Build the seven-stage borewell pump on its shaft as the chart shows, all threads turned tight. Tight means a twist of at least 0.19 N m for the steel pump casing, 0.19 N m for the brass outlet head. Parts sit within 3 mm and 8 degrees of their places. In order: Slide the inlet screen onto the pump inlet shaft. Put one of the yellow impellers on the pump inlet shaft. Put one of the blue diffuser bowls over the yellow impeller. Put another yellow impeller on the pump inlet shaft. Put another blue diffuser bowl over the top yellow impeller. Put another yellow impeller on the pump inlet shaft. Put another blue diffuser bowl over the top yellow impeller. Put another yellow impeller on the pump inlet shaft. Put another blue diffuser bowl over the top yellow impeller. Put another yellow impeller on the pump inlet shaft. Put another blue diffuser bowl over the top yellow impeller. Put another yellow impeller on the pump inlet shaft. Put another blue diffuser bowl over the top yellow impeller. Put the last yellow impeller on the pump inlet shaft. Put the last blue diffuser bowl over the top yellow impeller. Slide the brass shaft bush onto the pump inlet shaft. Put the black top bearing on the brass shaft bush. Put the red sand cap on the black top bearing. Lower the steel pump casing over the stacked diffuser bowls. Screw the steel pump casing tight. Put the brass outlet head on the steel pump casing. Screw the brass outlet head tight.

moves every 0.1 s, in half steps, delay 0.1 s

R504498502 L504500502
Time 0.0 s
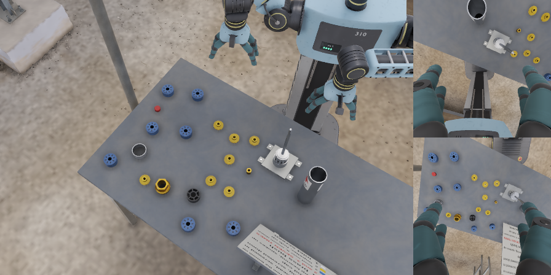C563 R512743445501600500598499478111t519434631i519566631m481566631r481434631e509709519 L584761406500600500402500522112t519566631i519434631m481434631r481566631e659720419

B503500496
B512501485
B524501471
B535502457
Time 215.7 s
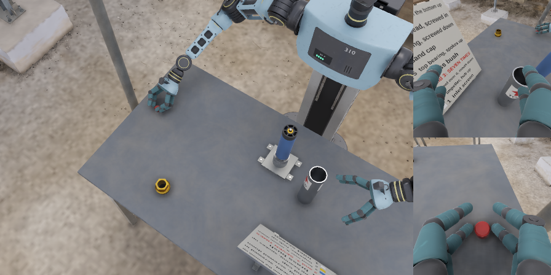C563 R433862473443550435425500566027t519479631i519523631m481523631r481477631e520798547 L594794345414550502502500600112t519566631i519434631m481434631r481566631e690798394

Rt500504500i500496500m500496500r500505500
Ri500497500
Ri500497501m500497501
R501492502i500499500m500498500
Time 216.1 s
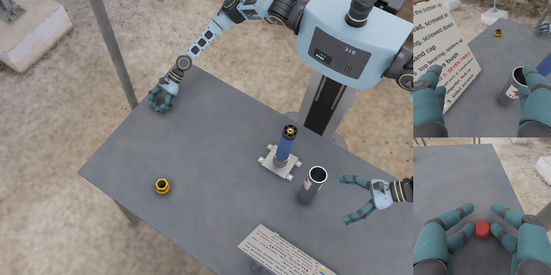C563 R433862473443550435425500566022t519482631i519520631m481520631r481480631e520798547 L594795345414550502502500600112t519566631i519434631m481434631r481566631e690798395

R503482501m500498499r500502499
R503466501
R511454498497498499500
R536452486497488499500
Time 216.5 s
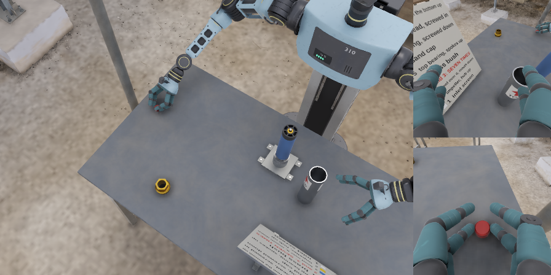C563 R433860473443550435425500566020t519482631i519519631m481520631r481481631e518795549 L594795345414550502502500600112t519566631i519434631m481434631r481566631e690798395

R566458473500476500500
R592466459500464500500e518480529
R607472452500458500500
R614476449500456500500
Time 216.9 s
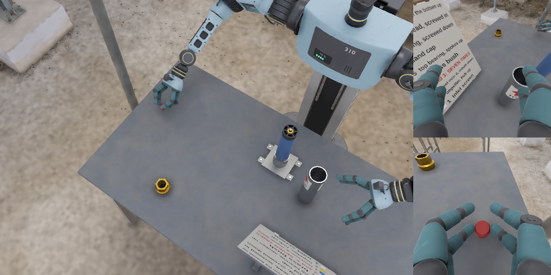C563 R442853469450550429418500557020t519482631i519519631m481520631r481481631e519788554 L594794346413550502502500600112t519566631i519434631m481434631r481566631e690798395

R617478450500454500500
R619478449500454500500
R619478449497452499500
R618478447497452499500e505500504
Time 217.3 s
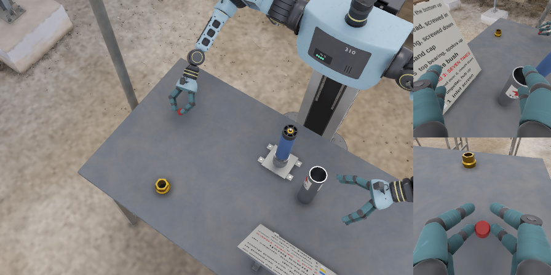C563 R462849460470551419406500534020t519482631i519519631m481520631r481481631e522787557 L594795345414550502502500600112t519566631i519434631m481434631r481566631e690798394

R618480447499452498500
R618480447500454500500
R618478447500454500500
R619478449500454500500
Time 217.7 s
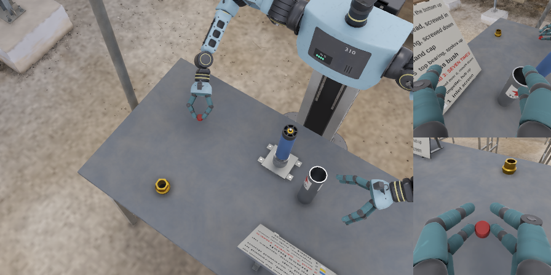C563 R480846452491550414401500511020t519482631i519519631m481520631r481481631e522786558 L594795346414550502502500600112t519566631i519434631m481434631r481566631e690798394

R618478447499452498500
R616478448499452498500e459494469
R616478448497452499500e454494461
R616478448500454500500e453500452
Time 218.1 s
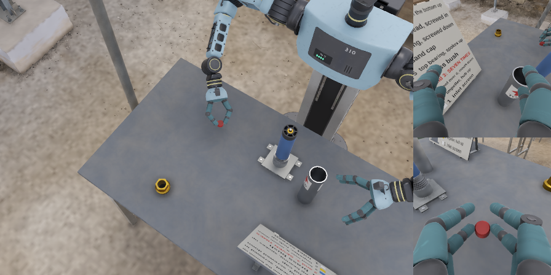C563 R504842441517550415402500480020t519482631i519519631m481520631r481481631e516784554 L594794345414550502502500600112t519566631i519434631m481434631r481566631e690798394

R616478448500454500500e461516449
R616478448500454500500e474538443
R616480448500454500500e485556439
R613478447500454500500
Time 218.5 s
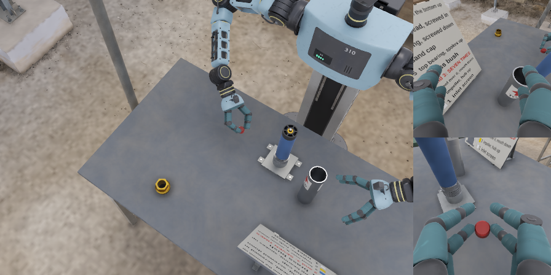C563 R522839433537550422409501458020t519482631i519519631m481520631r481481631e509786546 L594795345414550502502500600112t519566631i519434631m481434631r481566631e690799394

R609480448500456500500
R593482456500462500500
R575486465498470501500
R545490478498480501500
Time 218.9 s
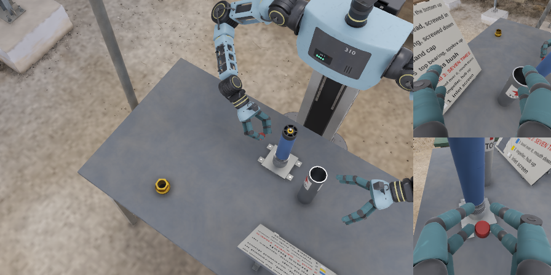C563 R543836423557550435425501434020t519482631i519519631m481520631r481481631e509797535 L594795345414550502502500600112t519566631i519434631m481434631r481566631e690798394

hold
hold
hold
hold
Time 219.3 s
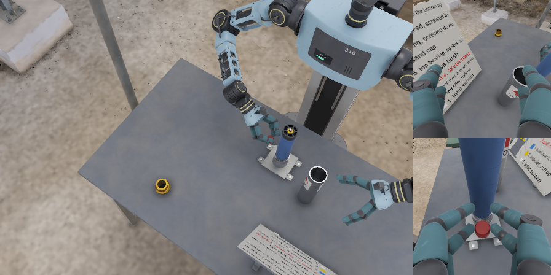C563 R549834420562550440431500428020t519482631i519519631m481520631r481481631e509801530 L594795345413550502502500600112t519566631i519434631m481434631r481566631e690798395

hold
hold
R499500503
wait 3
R501498502
R501492502e499494498 L501492502e499494498
R501482502e499482498 L501482502e499482498
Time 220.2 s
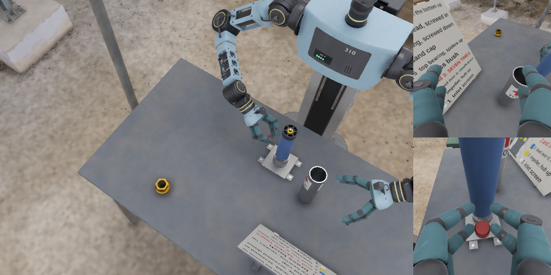C563 R549834420563550440431500428020t519482631i519519631m481520631r481481631e509801530 L594795345413550502502500600112t519566631i519434631m481434631r481566631e690798395

R499468503e500468500 L501468502e500468500
R499456503e500456500 L499456503e500456500
R499444503e500448500 L500444504e499448498
R501434502e497444499 L502432503e498442494
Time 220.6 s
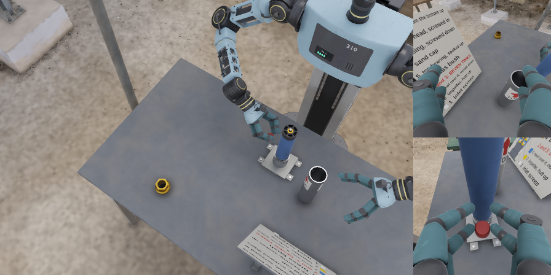C563 R549829420563550440431500428020t519482631i519519631m481520631r481481631e509796530 L594789345413550502502500600112t519566631i519434631m481434631r481566631e690794394

R501436502e497444499 L501434502e500444496
R501442502e499446498 L501440502e498446497
R501446502e500448500 L501448502e499448498
R501450502e502450499 L501450502e500450500
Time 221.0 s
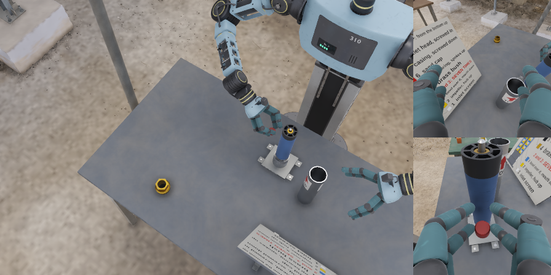C563 R549819420563550440431500428020t519482631i519519631m481520631r481481631e509787530 L594779345413550502502500600112t519566631i519434631m481434631r481566631e690784394

R501450502e502450499 L501450502e500448500
R501448502e502448499 L500448504e500448500
R499446503e500448500 L500446504e500446500
R499446503e500448500 L500446504e499448498
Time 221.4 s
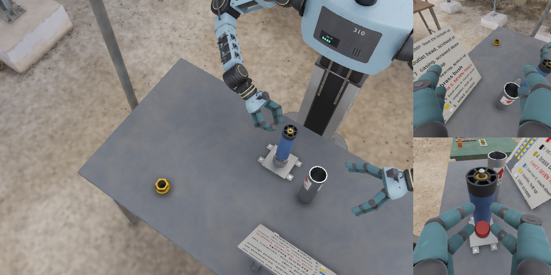C563 R549809420563550440431500428020t519482631i519519631m481520631r481481631e509778530 L594769345413550502502500600112t519566631i519434631m481434631r481566631e690775394

R499448503e500450500 L501446502e499448498
R501450502e500450500 L501448502e499450498
R501450502e500450500 L501448502e499450498
R501450502e500450500 L501450502e500450500
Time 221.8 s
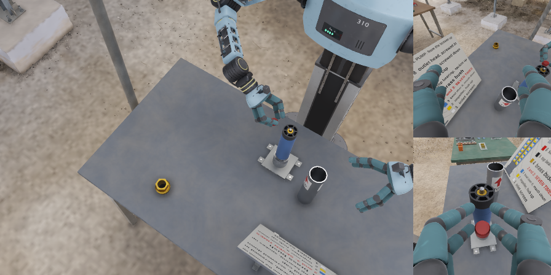C563 R549800420563550440431500428020t519482631i519519631m481520631r481481631e509769530 L594760345413550502502500600112t519566631i519434631m481434631r481566631e690766394

R501448502e500450500 L501448502e500450500
R501450502e502450499 L502450503e500450500
R501456502e503452501 L500456504e499452503
R501466502e504460500 L500468504e499460506
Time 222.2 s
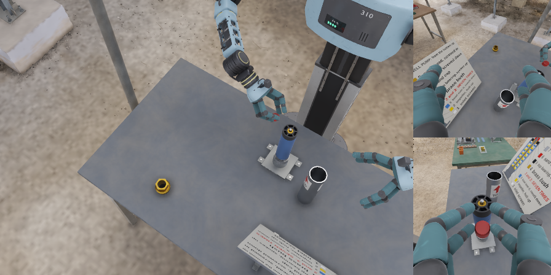C563 R549792420563550440431500428020t519482631i519519631m481520631r481481631e509760530 L594752345413550502502500600112t519566631i519434631m481434631r481566631e690757394

L499480503
hold
hold
hold
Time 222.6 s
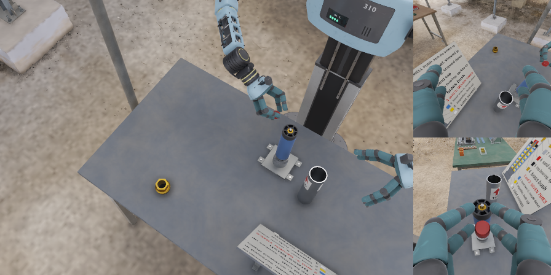C563 R549788420563550440431500428020t519482631i519519631m481520631r481481631e510755530 L594748345413550502502500600112t519566631i519434631m481434631r481566631e690752395

hold
L502498503
L502500503
R511498495 L504518510500500504500
R524498482 L506544517501502509500
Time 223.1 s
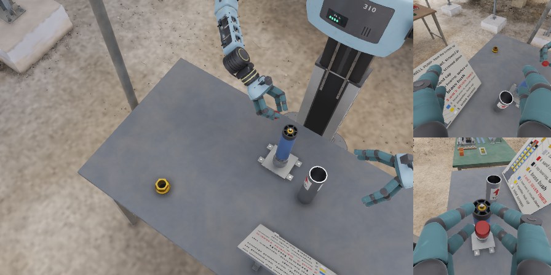C563 R549788420563550440431500428020t519482631i519519631m481520631r481481631e509755530 L594748345413550502502500600112t519566631i519434631m481434631r481566631e690752395

R536498470 L510578527500502514500
R541498464 L512604535500504519500
R545498462 L515620538499504522500
R545498462 L514626541501504523500
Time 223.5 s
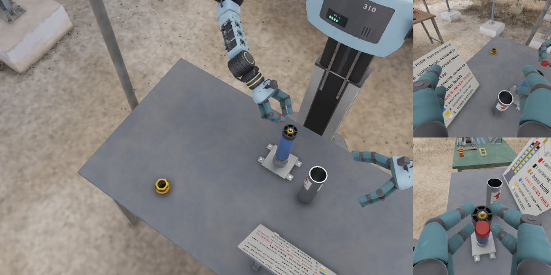C563 R554788416563550440431500428020t519482631i519519631m481520631r481481631e511758525 L595760349410543503504500600112t519566631i519434631m481434631r481566631e691759404

R537504469 L513628544501504523500
R527510478 L513628544501504523500
R514518489 L513628544501504523500
R505522497 L512628542502504522500
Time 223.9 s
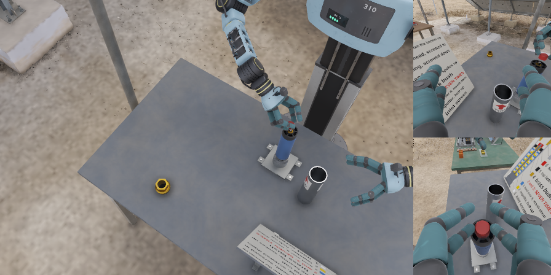C563 R560789410563550440431500428020t519482631i519519631m481520631r481481631e513763518 L598782356405530506506500600112t519566631i519434631m481434631r481566631e688769419

R501524502 L511628543502504522500
R499522503 L512628542502504522500
R501516502 L512628542501504523500
L512628542502504522500
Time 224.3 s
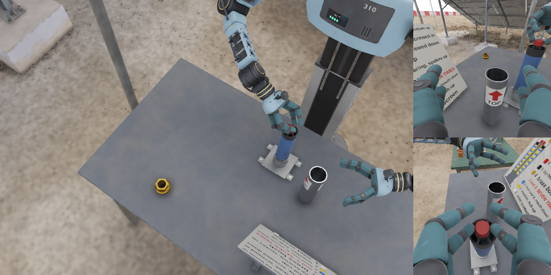C563 R561793409563550440431500428020t519482631i519519631m481520631r481481631e515764518 L600801362402517508508500600112t519566631i519434631m481434631r481566631e680775427

L498614539501504521500
L482598535501502516500
L465568527501502509500
L455540519
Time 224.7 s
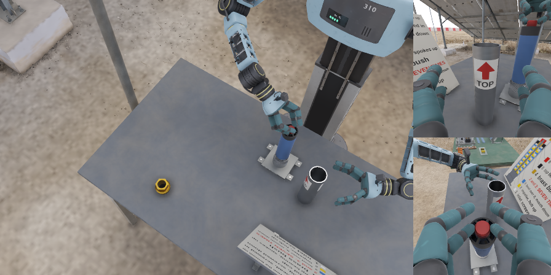C563 R561794409563550440431500428020t519482631i519519631m481520631r481481631e515765518 L600824369401501511511500599112t519566631i519434631m481434631r481566631e669778423

R500498504 L463518512
hold
hold
hold
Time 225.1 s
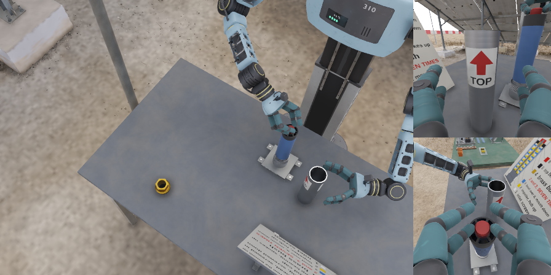C563 R561794409563550440431500428020t519482631i519519631m481520631r481481631e515764518 L593829372401500511511500599112t519566631i519434631m481434631r481566631e663779421

hold
hold
L472500504t500497500i500504500m500504500r500496500
Rt500494501i500506501m500504501r500495501 L443500507t500488500i500512500m500512500r500488500
